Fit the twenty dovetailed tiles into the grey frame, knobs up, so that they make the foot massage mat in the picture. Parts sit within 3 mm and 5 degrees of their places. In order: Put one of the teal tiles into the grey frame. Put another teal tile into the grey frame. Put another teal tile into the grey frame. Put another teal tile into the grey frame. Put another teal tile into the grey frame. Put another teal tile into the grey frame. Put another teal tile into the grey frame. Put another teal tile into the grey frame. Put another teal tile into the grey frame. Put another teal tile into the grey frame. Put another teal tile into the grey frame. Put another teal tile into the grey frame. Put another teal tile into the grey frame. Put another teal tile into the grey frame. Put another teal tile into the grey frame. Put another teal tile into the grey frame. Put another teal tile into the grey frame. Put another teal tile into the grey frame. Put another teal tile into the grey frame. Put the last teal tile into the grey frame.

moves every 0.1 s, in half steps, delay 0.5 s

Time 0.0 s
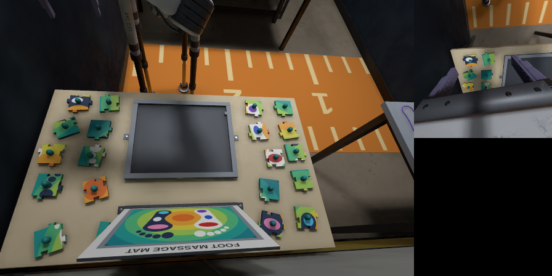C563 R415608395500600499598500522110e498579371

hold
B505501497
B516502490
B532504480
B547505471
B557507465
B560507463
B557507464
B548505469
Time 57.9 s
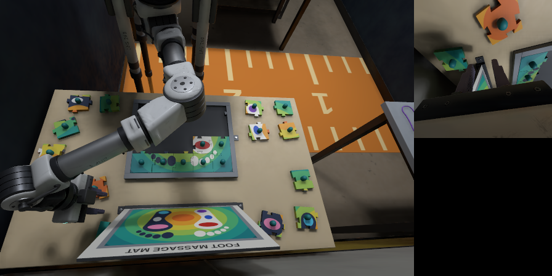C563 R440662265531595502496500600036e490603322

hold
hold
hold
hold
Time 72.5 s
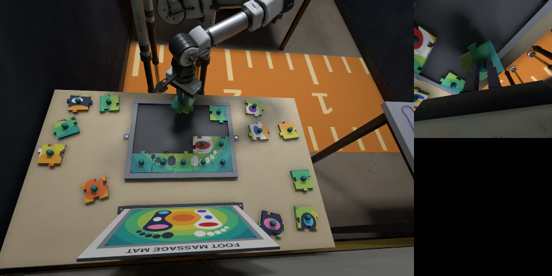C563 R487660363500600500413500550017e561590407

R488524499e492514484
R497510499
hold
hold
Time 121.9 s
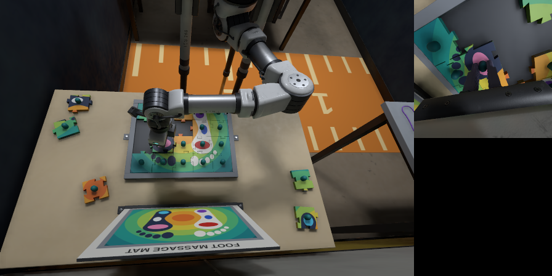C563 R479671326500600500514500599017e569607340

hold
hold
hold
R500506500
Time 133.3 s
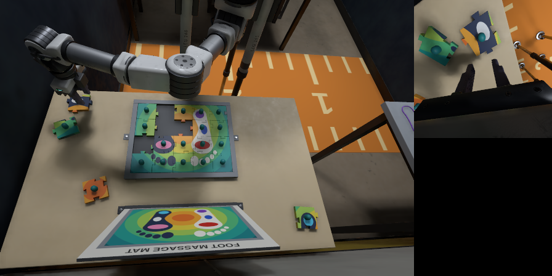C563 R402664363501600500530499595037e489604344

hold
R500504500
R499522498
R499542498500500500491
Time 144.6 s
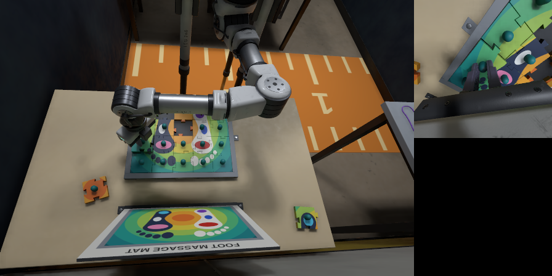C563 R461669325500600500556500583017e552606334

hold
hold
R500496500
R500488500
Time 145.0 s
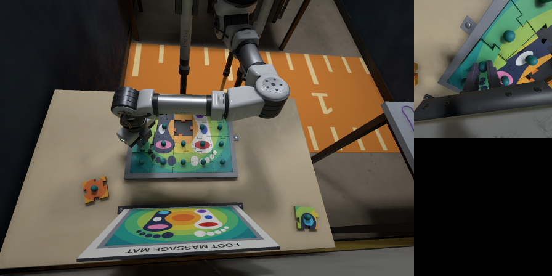C563 R462671325501600498556501583017e551607334

R500486500
hold
hold
hold
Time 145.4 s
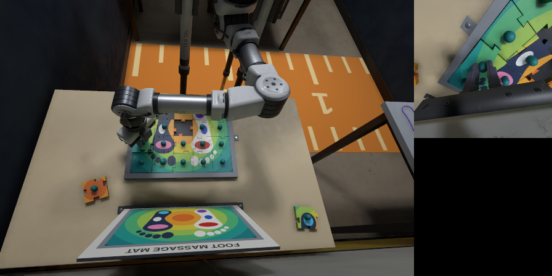C563 R462671325501600498556501583017e551607334

R499504498
R498508496
R502508499
R504506503
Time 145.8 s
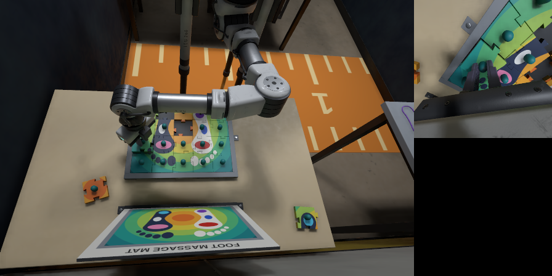C563 R462669325501600499556500583017e552606334

R502504504
R497504504
R496506502
R499508498
hold
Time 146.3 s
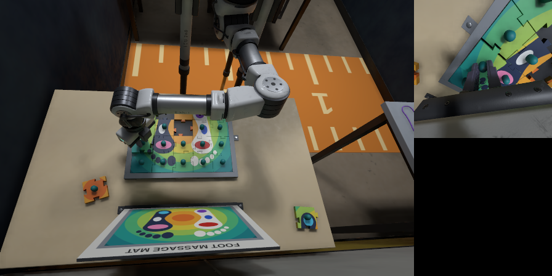C563 R462671325501600499556501583017e552606334

hold
hold
hold
R500506500
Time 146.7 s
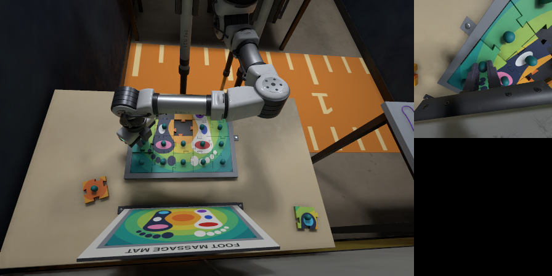C563 R461672325501600499556500583017e551607334

R500512500500500500510
R500512500
hold
hold
R500496500500500500509
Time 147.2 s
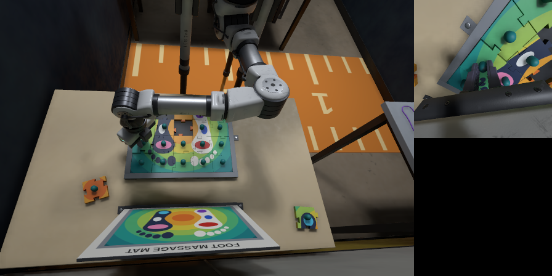C563 R462673325501600499556500583017e551607334

R498476496500502500500
R492456488500504500500
R469448462501512502500
R445452431501522502500
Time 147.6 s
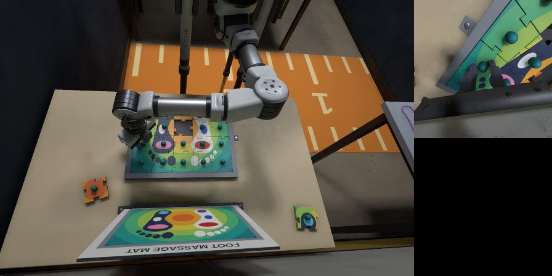C563 R462674325501600499556500583027e551608334

R427472409500528500500
R418490400500532500500
R416502397500534500500
R418504396501534502500
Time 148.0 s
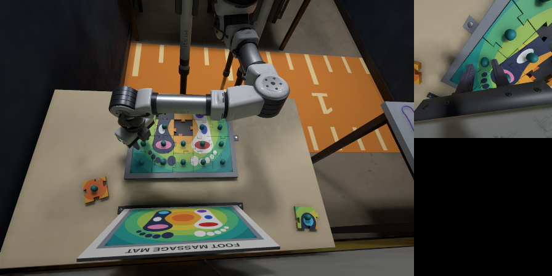C563 R459666322501600499559501581036e549605334

R426508407499530503500
R439512423498524501500
R457518446498516501500
R474520466498510501500
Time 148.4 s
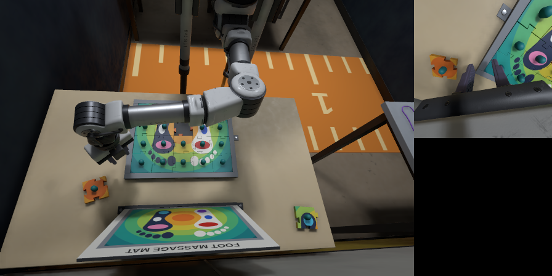C563 R443663302501600500575500566036e529606332

R489516483
hold
R499502498
hold
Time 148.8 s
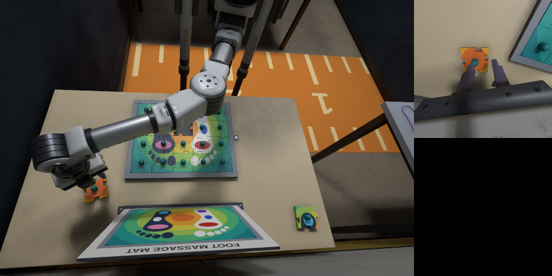C563 R430665286500600501586499552036e507610336

hold
R499522498
R498540496500500500491
R497544499
R497528499
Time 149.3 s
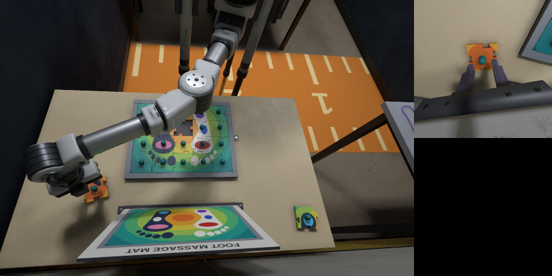C563 R429666285500600500586500551036e504611337

R500514500
hold
hold
R500500500500500500473
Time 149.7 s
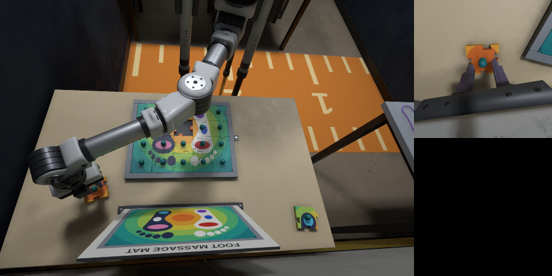C563 R429672284500600500586500551029e503614337

hold
hold
hold
hold
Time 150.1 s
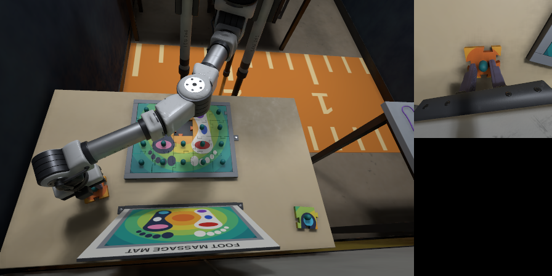C563 R429674284500600500586500551020e503615336

hold
R503474501500498500500
R508448507500492500500
R525430523500470500500
R544438543500444500500
R566456559501420497500
R581476571502402499500
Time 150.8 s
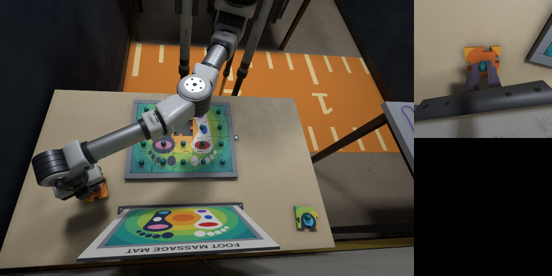C563 R429673284500600500586500551017e504614336

R587492579502394499500
R590498580502392499500
R588500581504392498500
R588498581504390498500
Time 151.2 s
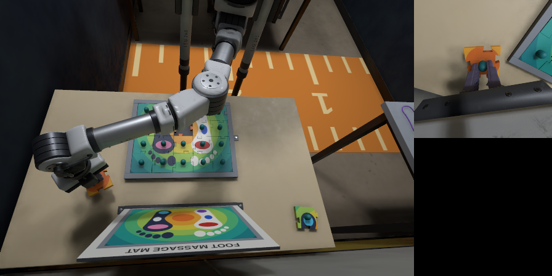C563 R439661293500600499557501582017e518607333

R588500581502390499500e601478523
R588500581502390499500
R588500581502390499500
R588500581502390499500
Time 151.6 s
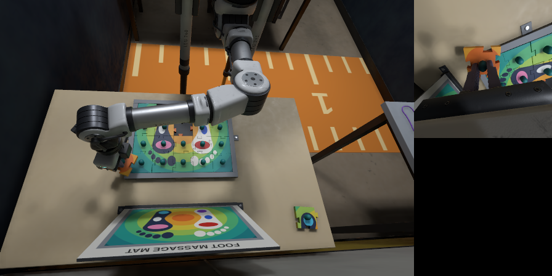C563 R455660307500600499495501600017e542601333

R586502582502392499500
R584506578502394499500
R576518571502404499500e574478550
R566532559502420499500e566520534
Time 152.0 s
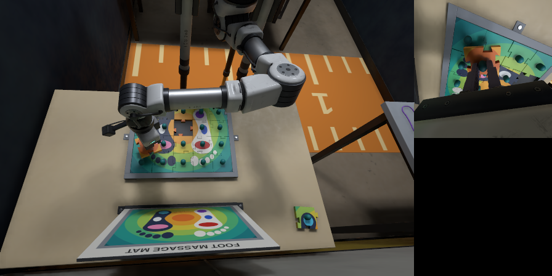C563 R473660323500600499427501568017e562596339

R542540539502448499500e546538515
R522538520500472500500
R506524508500488500500
hold
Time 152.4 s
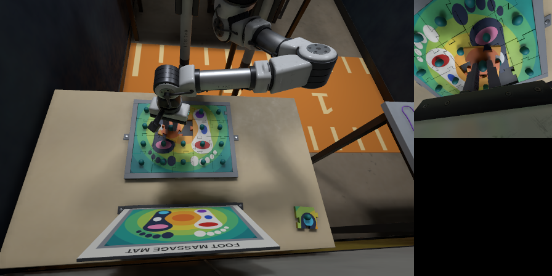C563 R490662339500600499400500503017e579588350

hold
hold
R500506500
R500510500
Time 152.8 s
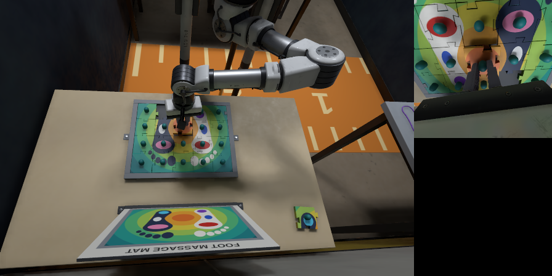C563 R496669344500600500403500477017e585594352

R502512499
R504508498
hold
R502502504
R499504503
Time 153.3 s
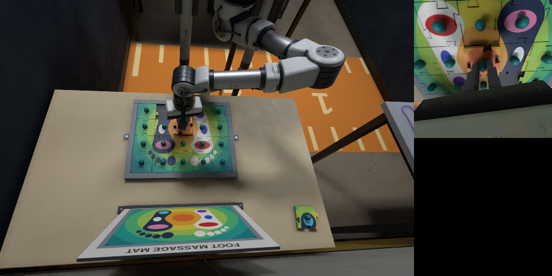C563 R496670344500600500403500477017e585594352

R500506500
R499504498
hold
hold
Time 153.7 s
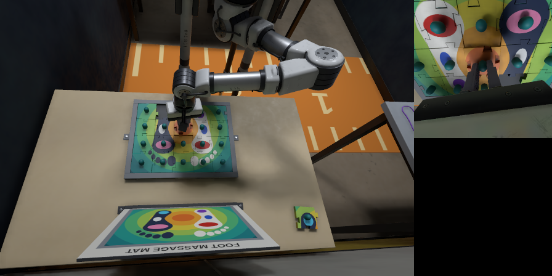C563 R496671344500600500403500477017e585595352

hold
R500506500
R500512500500500500510
R500512500500500500509
